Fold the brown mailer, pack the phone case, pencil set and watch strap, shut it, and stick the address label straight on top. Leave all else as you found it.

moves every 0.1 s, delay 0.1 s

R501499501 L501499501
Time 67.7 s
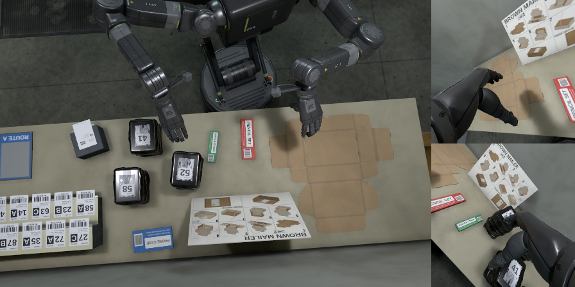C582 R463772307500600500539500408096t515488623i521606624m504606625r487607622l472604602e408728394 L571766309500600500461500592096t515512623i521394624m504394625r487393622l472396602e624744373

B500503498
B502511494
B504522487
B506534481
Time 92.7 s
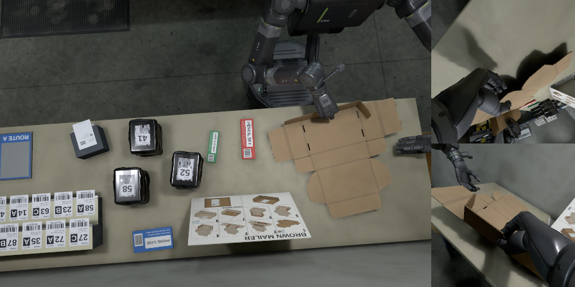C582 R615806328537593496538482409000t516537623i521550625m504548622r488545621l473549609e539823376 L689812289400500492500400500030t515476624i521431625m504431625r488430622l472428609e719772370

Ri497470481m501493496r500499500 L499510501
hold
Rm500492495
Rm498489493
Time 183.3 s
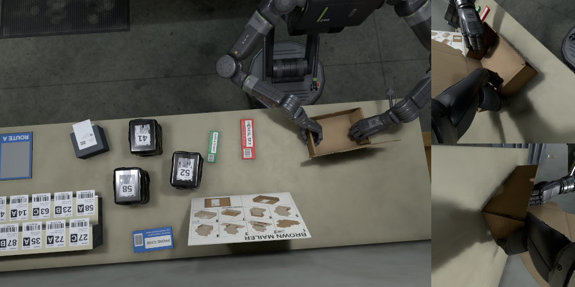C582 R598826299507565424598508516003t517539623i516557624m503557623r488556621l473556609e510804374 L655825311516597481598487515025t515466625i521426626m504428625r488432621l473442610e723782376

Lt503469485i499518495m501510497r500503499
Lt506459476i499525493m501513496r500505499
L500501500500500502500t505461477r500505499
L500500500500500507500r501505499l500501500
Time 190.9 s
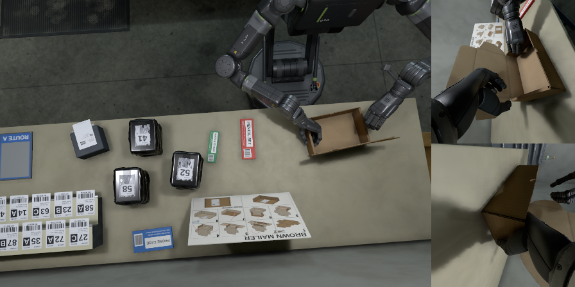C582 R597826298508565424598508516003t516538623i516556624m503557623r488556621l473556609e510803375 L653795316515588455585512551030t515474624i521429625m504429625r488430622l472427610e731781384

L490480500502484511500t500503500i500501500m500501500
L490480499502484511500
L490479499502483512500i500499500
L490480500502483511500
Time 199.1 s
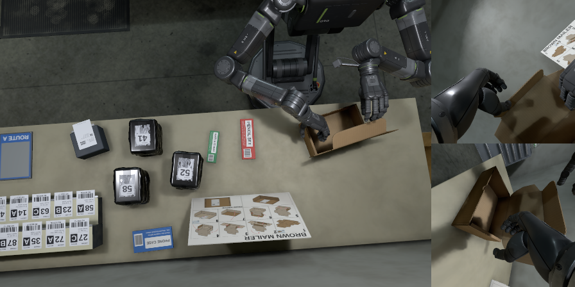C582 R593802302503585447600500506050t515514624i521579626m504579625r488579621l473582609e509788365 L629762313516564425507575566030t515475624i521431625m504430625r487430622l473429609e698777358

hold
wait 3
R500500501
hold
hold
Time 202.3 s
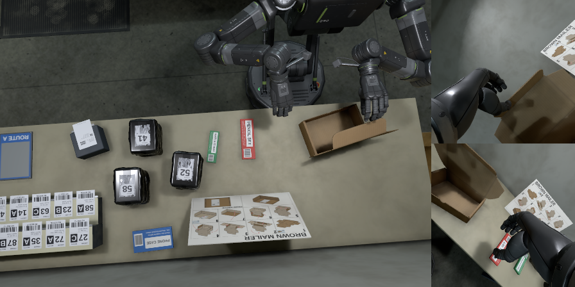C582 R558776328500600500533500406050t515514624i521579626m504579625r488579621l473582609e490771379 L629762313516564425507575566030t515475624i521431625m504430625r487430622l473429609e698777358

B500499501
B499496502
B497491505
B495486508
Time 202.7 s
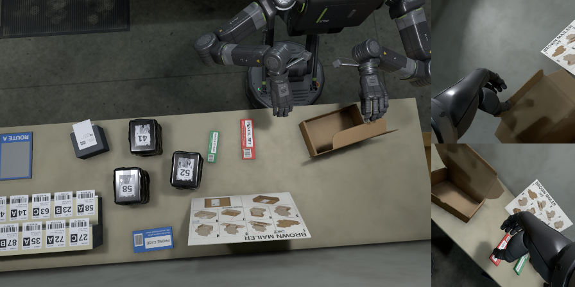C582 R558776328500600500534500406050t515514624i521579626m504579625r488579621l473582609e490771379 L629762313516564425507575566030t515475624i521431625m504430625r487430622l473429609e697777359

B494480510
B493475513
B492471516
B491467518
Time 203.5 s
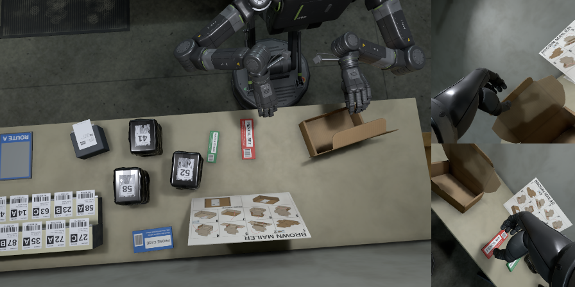C582 R542776328500600500543500410050t515514624i521579626m504579625r488579621l473582609e471771372 L615762320523564427500575566030t515475624i521431625m504430625r487430622l473429609e679777371

B486447529
B485445530
B484441531
B484439532
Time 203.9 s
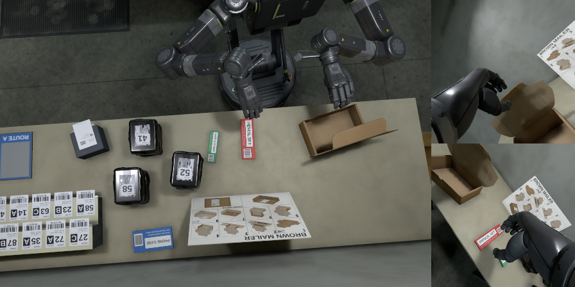C582 R528776326500600500550500414050t515514624i521579626m504579625r488579621l473582609e454771365 L601762325529564429495575566030t515475624i521431625m504430625r487430622l473429609e662777380

B483436534
B482435535
B482434536
B482434536
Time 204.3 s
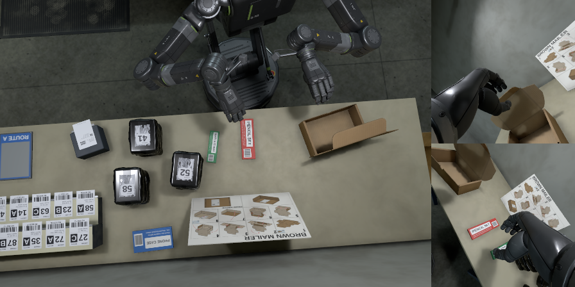C582 R511776323500600500559500419050t515514624i521579626m504579625r488579621l473582609e434771354 L584762329536564432488575565030t515475624i521431625m504430625r487430622l473429609e640777390

B482432537
R501499501 B482431537
B482432536
B482433535
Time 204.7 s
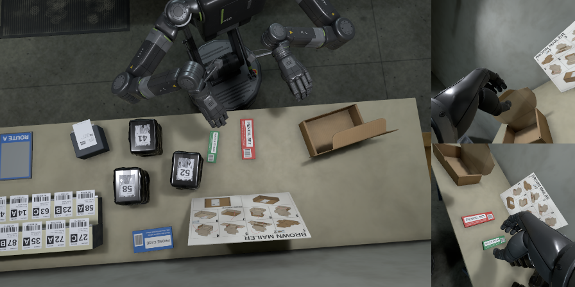C582 R495776317500600500567500426050t515514624i521579626m504579625r488579621l473582609e415771340 L566762331543564437481575563030t515475624i521431625m504430625r487430622l473429609e615777398

B482433535
B483435535
B483437534
B483439533
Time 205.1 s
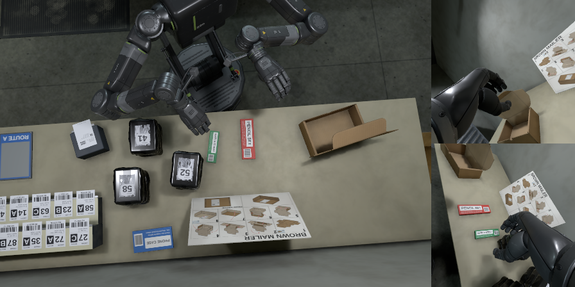C582 R477776309500600500576500435050t515514624i521579626m504579625r488579621l473582609e393771320 L547762331551564442474575561030t515475624i521431625m504430625r487430622l473429609e584777404

B484441532
B485443531
B486446528
B486450527
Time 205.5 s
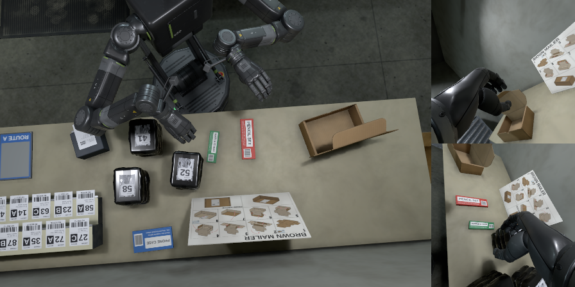C582 R465776302500600500581500441050t515514624i521579626m504579625r488579621l473582609e383771308 L533762330555564447469575558030t515475624i521431625m504430625r487430622l473429609e567777406

B487454525
B488458523
B489461521
B490466518
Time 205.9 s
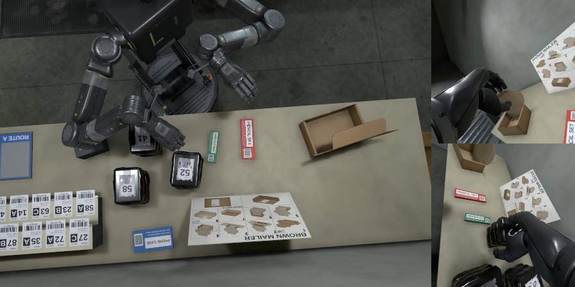C582 R456776296500600500585500447050t515514624i521579626m504579625r488579621l473582609e373771295 L522762328559564451465575556030t515475624i521431625m504430625r487430622l473429609e549777406

B491470516
B493474514
B494479511
B495484508
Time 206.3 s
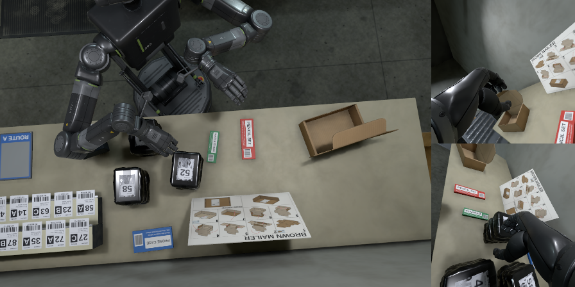C582 R450776291500600500587500451050t515514624i521579626m504579625r488579621l473582609e367771286 L514762326561564454462575554030t515475624i521431625m504430625r487430622l473429609e537777406

B497489506
B499495503
hold
hold
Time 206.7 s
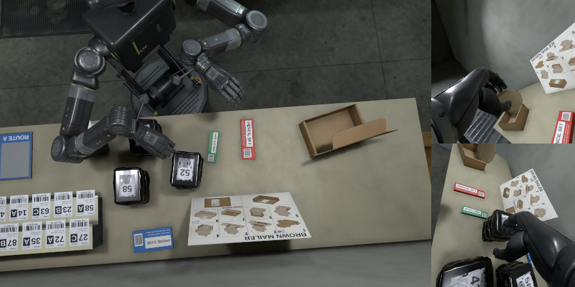C582 R448776289500600500588500452050t515514624i521579626m504579625r488579621l473582609e365771282 L511762326562564454462575554030t515475624i521431625m504430625r487430622l473429609e533777405

hold
hold
hold
R493500479500506500500t500495500i500505500m500506500r500506500l500504500
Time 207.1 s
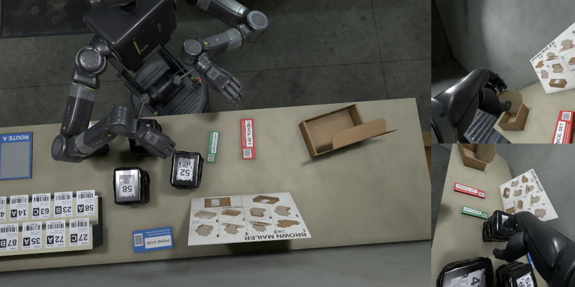C582 R448776289500600500588500452050t515514624i521579626m504579625r488579621l473582609e364771282 L512762326562564454462575554030t515475624i521431625m504430625r487430622l473429609e533777405

R488500457500511500500t500489500i500511500m500511500r500511500l500510499
R485501446500514500500t500485500i500515500m500515500r500515500l500513498
R485502446499514500500t500483500i500517500m500517500r500516500l499513496
R487503446499514500500t500484498i500513499m500516500r500514500l499512494
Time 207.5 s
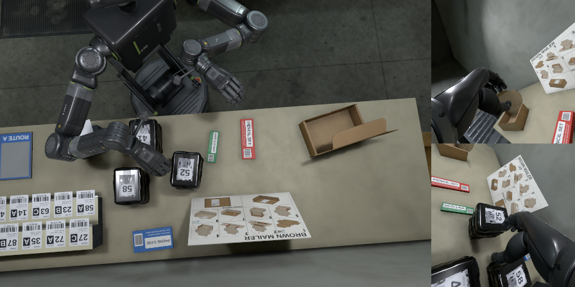C582 R444777271500600501579501439077t515501625i521593626m504593625r488593621l473594607e359771284 L512762326562564454462575554030t515475624i521431625m504430625r487430622l473429609e533777405

R488504447499514500500t500490498i500509498r500508500
R489507446499514500500r500506500
R490509446499514500500
R492511447499514500500t500499500
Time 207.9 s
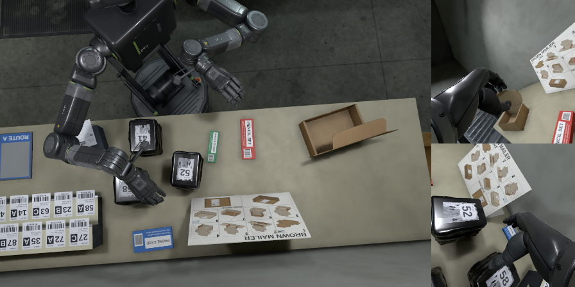C582 R439780248500600501565501424096t515488623i521603625m504606625r488606622l473601604e357771284 L512762326562564454462575554030t515475624i521431625m504430625r487430622l473429609e533777405

R492511447499514500500
R493514447499514500500
R493517448499514501500
R494521451498514500500
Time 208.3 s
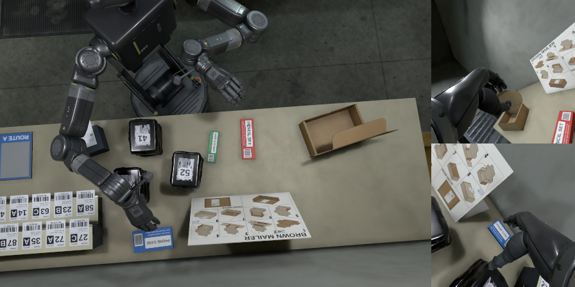C582 R436786225500600501549501413096t515488623i521604625m504606625r488607622l473601604e363772283 L512762326562564454462575554030t515475624i521431625m504430625r487430622l473429609e533777405

R494525453498514500500
R494529457499514500500 L500499502
R495530461499513500500
R497531470498512500500e518503498
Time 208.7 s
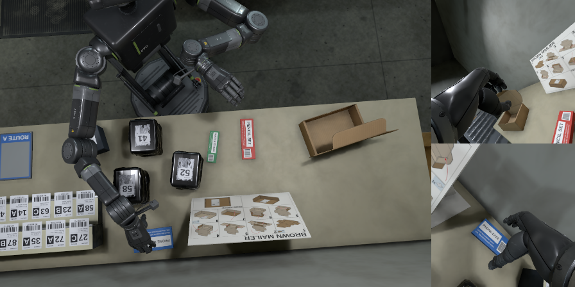C582 R433797205500600501530501405096t515488623i521604625m504606625r488607622l473601604e372774281 L512762326562564454462575554030t515475624i521431625m504430625r487430622l473429609e533777405

R499531478498510500500
R500531485499509500500
R502530490499508500500
R502519496499505500500
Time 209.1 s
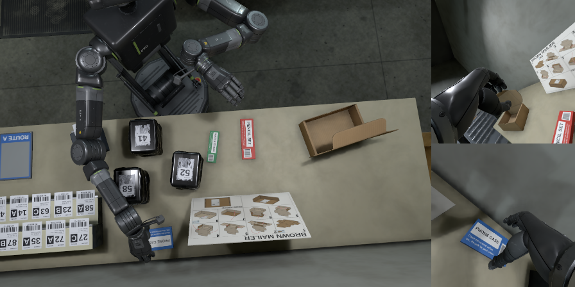C582 R432811196500600501516501401096t515488623i521604625m504606625r488607622l473601604e380776281 L512762326562564454462575554030t515475624i521431625m504430625r487430622l473429609e533777405

R501505500499502500500
hold
hold
hold
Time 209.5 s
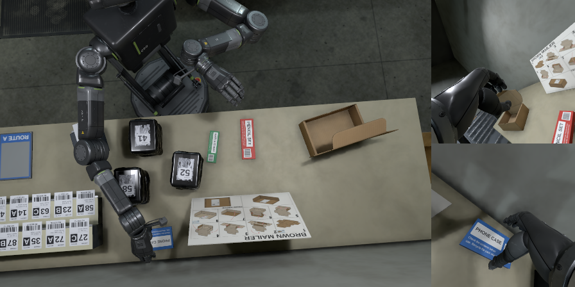C582 R433815195500600500513500401096t515488623i521604625m504606625r488607622l473601604e382778281 L512762326562564454462575554030t515475624i521431625m504430625r487430622l473429609e533777405

hold
hold
hold
R500497501
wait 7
R500498502
hold
hold
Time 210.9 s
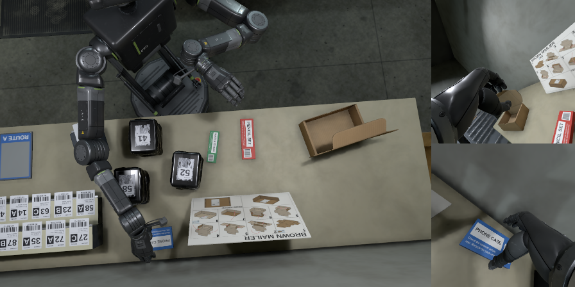C582 R433814195500600500513500401096t515488623i521604625m504606625r488607622l473601604e382778281 L512762326562564454462575554030t515475624i521431625m504430625r487430622l473429609e533777405

hold
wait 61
R500517501
R500533501
R500536501
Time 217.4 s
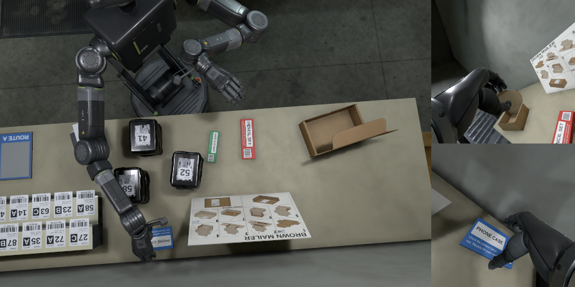C582 R433819195500600500513500401096t515488623i521604625m504606625r488607622l473601604e382779281 L512762326562564454462575554030t515475624i521431625m504430625r487430622l473429609e533777405

R500525501
R500513502
hold
hold
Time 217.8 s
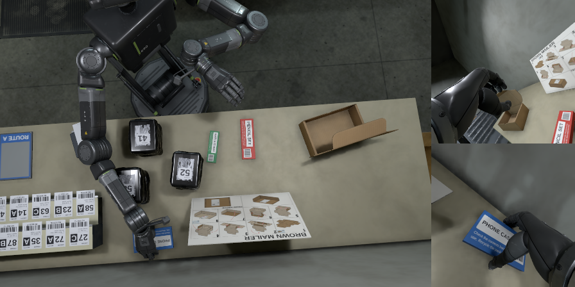C582 R433829194500600500513500401096t515488623i521604625m504606625r488607622l473601604e382784283 L512762326562564454462575554030t515475624i521431625m504430625r487430622l473429609e533777405

Rt500508502i500498501m500497500r500497500l500496502
Rt500510502i500496501m500495500r500495500l500495503
Rt500508501m500495500r500495500l500495503
Rt500505500i500496500m500495500r500495500l500496502
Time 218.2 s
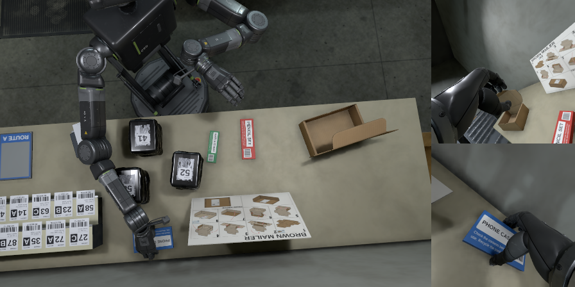C582 R433829194500600500513500401090t515496625i521600626m504602625r488603622l473596606e382784283 L512762326562564454462575554030t515475624i521431625m504430625r487430622l473429609e533777405

Rt500499500m500495500r500495500l500496502
Rt500498500i500502500m500495500r500495500l500495502
Rm500495500r500495500l500495501
Rt500501500i501500500m500501500r500496500l499501500
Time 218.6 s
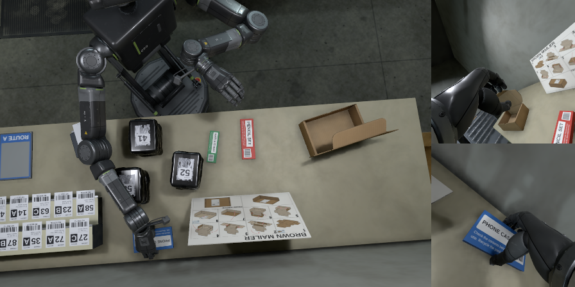C582 R433829194500600500513500401089t515495624i521601626m504597625r488597622l473590609e382784283 L512762326562564454462575554030t515475624i521431625m504430625r487430622l473429609e533777405

Rt500511502i500493501m500499500l499506498
Rt500519502i500490501m500497500r500497500
Rt500524501i500489501m500494500
Rt500522501r500496501
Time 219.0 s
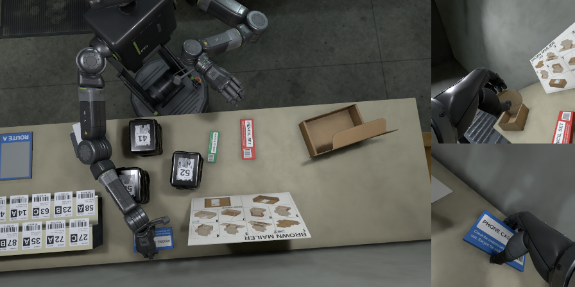C582 R433829194500600500513500401083t516498625i521596626m504596625r487596621l472594607e382784283 L512762326562564454462575554030t515475624i521431625m504430625r487430622l473429609e533777405

Ri500490501m500493500r500495501
Ri500489501
Rl500499500
R500495501
R500478502
R499459506
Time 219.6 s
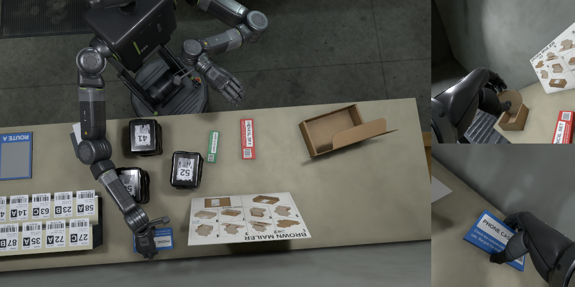C582 R433828194500600500513500401082t516499625i521596626m504596625r487595622l472593607e382783282 L512762326562564454462575554030t515475624i521431625m504430625r487430622l473429609e533777405

R498450516500497500500
R498454528500492500500
R497459537500489500500t498520500r501496500e466490502
R497461543500488500500
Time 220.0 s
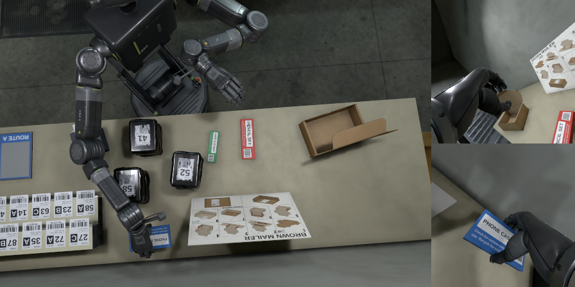C582 R432811200500600499518499402082t516499625i521596626m504596625r487595622l472593607e375779282 L512762326562564454462575554030t515475624i521431625m504430625r487430622l473429609e533777405

R498463546501488500500
R500464547501488500500
R503466547501488500500
R504467549501487500500
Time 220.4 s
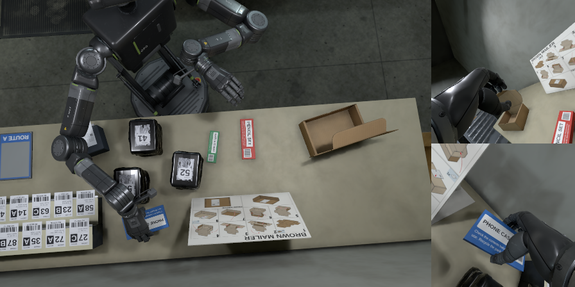C582 R431794221500600499537499407082t515499625i521596626m504596625r488595621l472593607e359774284 L512762326562564454462575554030t515475624i521431625m504430625r487430622l473429609e533777405

R506469550501487500500
R507470551501488500500
R509471552501488500500
R509470552501487500500
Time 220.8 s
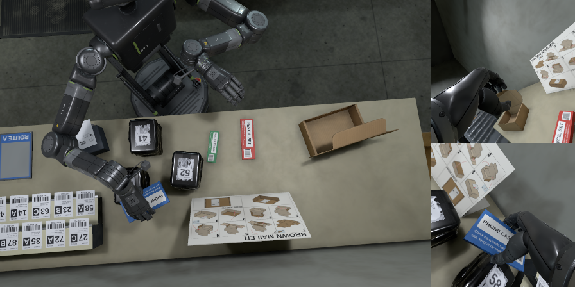C582 R433783238500600499551499414082t515499625i521596626m504596625r488595621l472593607e355771285 L512762326562564454462575554030t515475624i521431625m504430625r487430622l473429609e533777405

R509471551501487500500
R509472551501488500500e505491497
R510474550501488500500
R509474550501488500500
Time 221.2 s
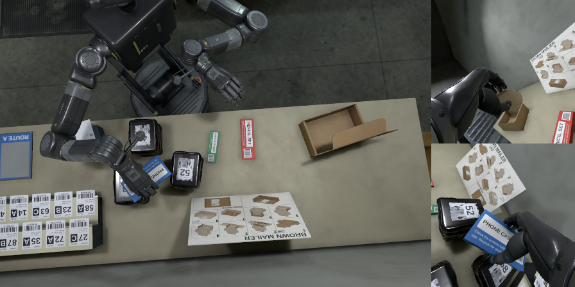C582 R436772259500600499565499424082t515499625i521596626m504596625r488595621l472593607e356768285 L512762326562564454462575554030t515475624i521431625m504430625r487430622l473429609e533777405

R509476550501488500500e511486495
R508477549501489500500e508479496
R507477549501489500500e507475497
R507479546501489500500e510477497
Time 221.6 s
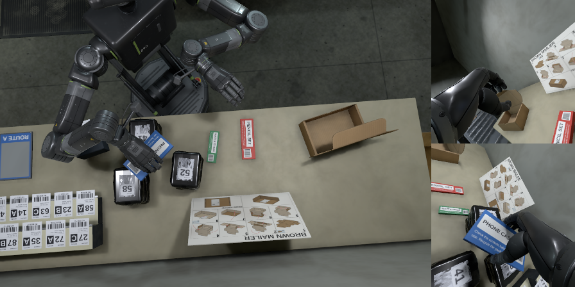C582 R439762280500600499577499436082t515499625i521596626m504596625r488595621l472593607e360762283 L512762326562564454462575554030t515475624i521431625m504430625r487430622l473429609e533777405

R505486530
hold
hold
hold
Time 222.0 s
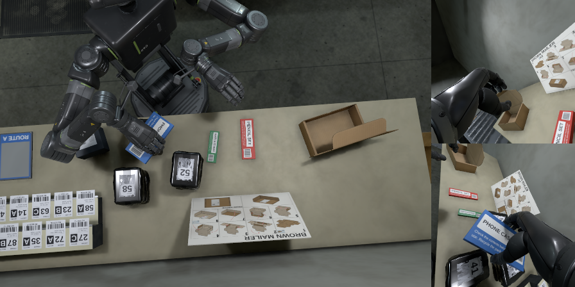C582 R440757292500600500583500444082t515499625i521596626m504596625r488595621l472593607e363756282 L512762326562564454462575554030t515475624i521431625m504430625r487430622l473429609e533777405

R500498502
Rt500520501 B501503498
B503509495
B505516491
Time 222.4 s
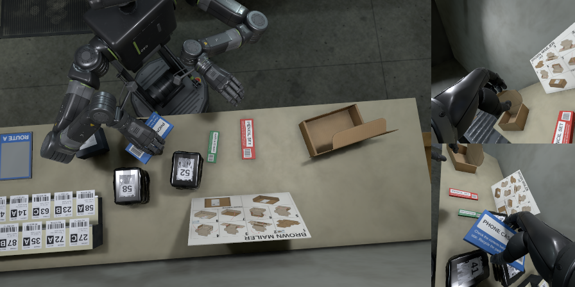C582 R440757292500600500582500443082t515499625i521596626m504596625r488595621l472593607e363756282 L512762326562564454462575554030t515475624i521431625m504430625r487430622l473429609e533777405

B506522488
B508528484
B510534481
B512540477
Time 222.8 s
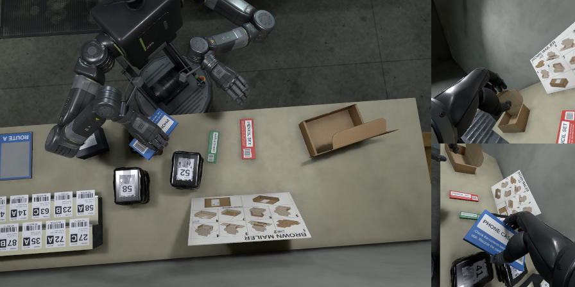C582 R445757297500600500580500440082t515499625i521596626m504596625r488595621l472593607e369756291 L518762328560564452464575555030t515475624i521431625m504430625r487430622l473429609e545777406

B514545474
B515550471
B516554469
B518558467
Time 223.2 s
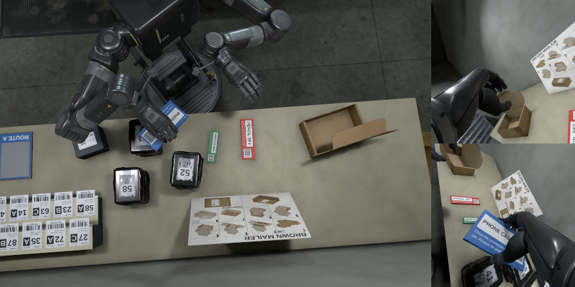C582 R453757304500600500576500435082t515499625i521596626m504596625r488595621l472593607e376756302 L528762329556564448468575558030t515475624i521431625m504430625r487430622l473429609e558777406

B520561465
B521565463
B521567461
B521569461
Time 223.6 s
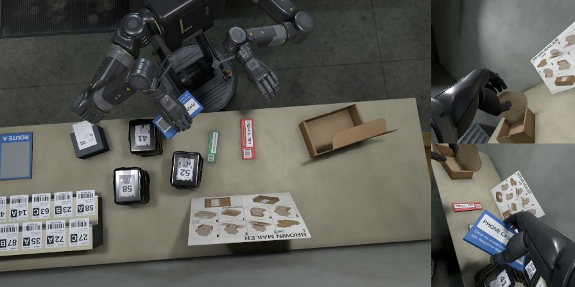C582 R469757315500600500567500426082t515499625i521596626m504596625r488595621l472593607e393756325 L546762331550564441475575561030t515475624i521431625m504430625r487430622l473429609e588777403

B522570460
B523570459
B523571459
B522571460
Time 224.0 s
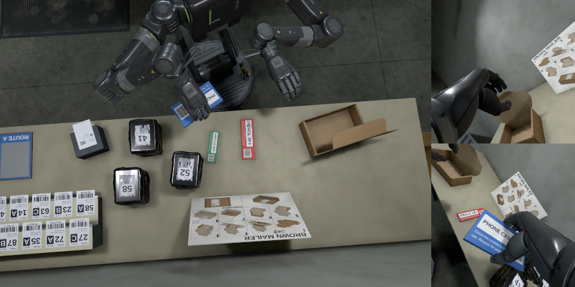C582 R483757323500600500559500419082t515499625i521596626m504596625r488595621l472593607e407756338 L562762331543564436482575563030t515475624i521431625m504430625r487430622l473429609e607777399

B522570460
B522567461
B521565462
B519561465
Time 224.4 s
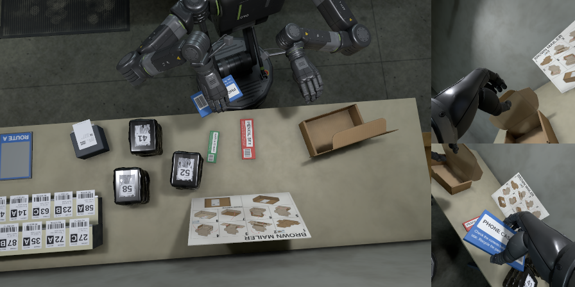C582 R501757330500600500549500413082t515499625i521596626m504596625r488595621l472593607e426756355 L579762329535564432489575565030t515475624i521431625m504430625r487430622l473429609e633777390

Rt501520501r500496500 B518559466
B517555469
B516551471
B514546474
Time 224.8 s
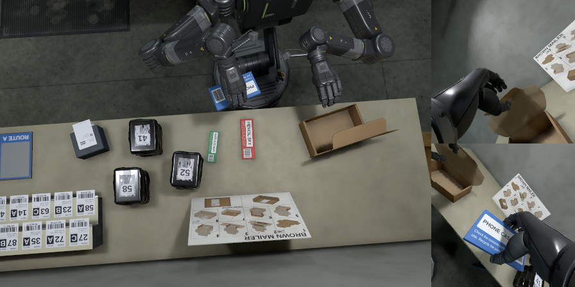C582 R516757334500600500540500408082t516499625i521596626m504596625r488595621l472593607e444756366 L594762325528564429496575566030t515475624i521431625m504430625r487430622l473429609e654777381

B512541476
B510534480
B509528484
B507523487
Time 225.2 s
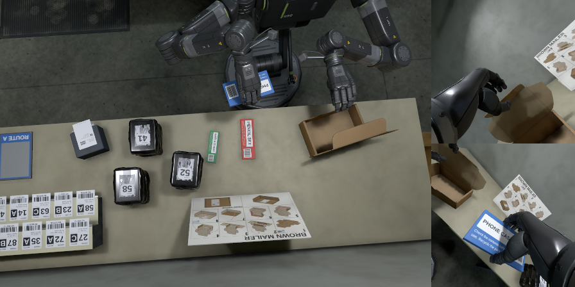C582 R528757336500600500534500406082t516499625i521596626m504596625r488595621l472593607e458756374 L605762321523564427500575566030t515475624i521431625m504430625r487430622l473429609e668777373

B505517490
B503510494
hold
Rt499520501m501494500r500495501
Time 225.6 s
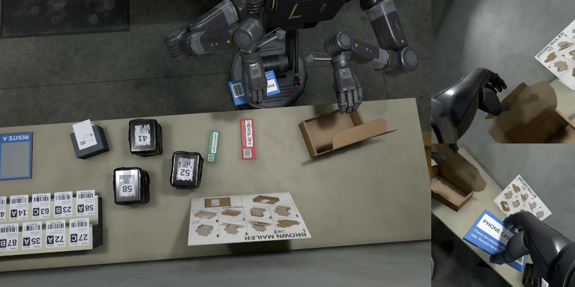C582 R532757337500600500531500405082t516499625i521596626m504596625r487595621l472593607e464756376 L609762320521564426503575566030t515475624i521431625m504430625r487430622l473429609e673777369

hold
hold
Rt498520501r500496500
hold
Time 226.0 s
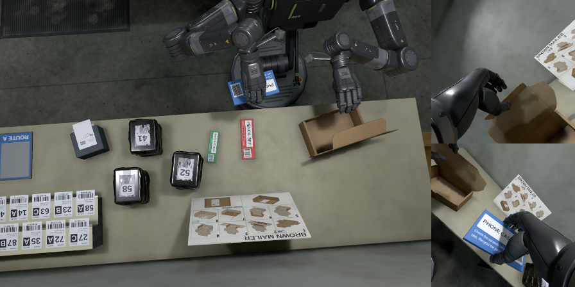C582 R531757337500600500531500405082t516499625i521596626m504596625r487595622l472593607e464756376 L608762320521564426503575566030t515475624i521431625m504430625r487430622l473429609e673777369

hold
hold
R504500500 L504500502501500500500
R521509496 L522508506506503500500
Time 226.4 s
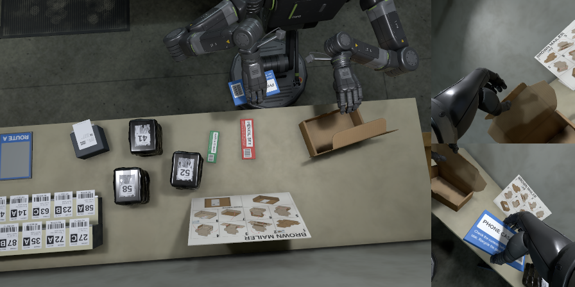C582 R532757337500600500531500405082t515499625i521595626m504596625r487595621l472593607e464756376 L609762320521564426503575566030t515475624i521431625m504430625r487430622l473429609e674777369

R541519491e517498478 L542517511513505500500
R552524488e525498472 L553521512516506500500
R553524488e529501470 L554521513516506500500
R550525488 L552521514516507500500
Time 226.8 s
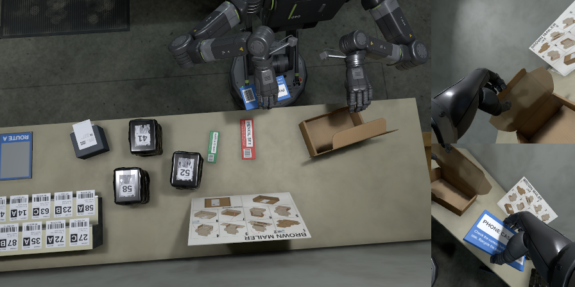C582 R548765332500600500531500405082t515499625i521595626m504596625r487595621l472593607e475756364 L625770324516577438508562578030t515475624i521431625m504430625r487430622l473429609e694780384

R548525489 L550521514517507500500
R549525489 L550521513517506500500e546490558
R549524489 L548521513516506500500
R550526489t500520501m500494500r501496500 L548520512515506501500
